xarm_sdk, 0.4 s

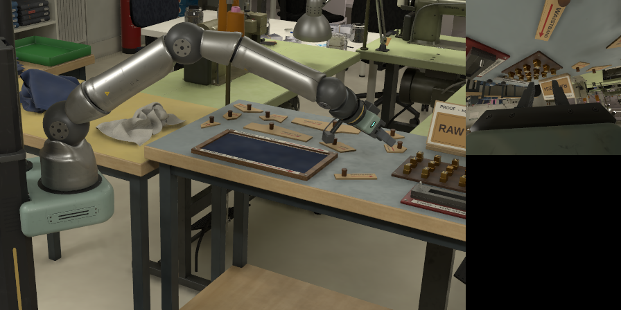R 751 -384 107, 78 -3 -63, 4 100 0, 35. Base. Camera -418 -1799 768, 43 82 -37, 89 -45 2
arm.set_servo_cartesian([751.3, -383.9, 106.9, 179.9, 51.3, 177.8])
arm.set_gripper_position(270)
base.move(0.0, 0.0, 0.0)

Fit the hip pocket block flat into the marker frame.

arm.set_servo_cartesian([848.7, -284.9, 75.9, 180.0, 57.7, 177.0])
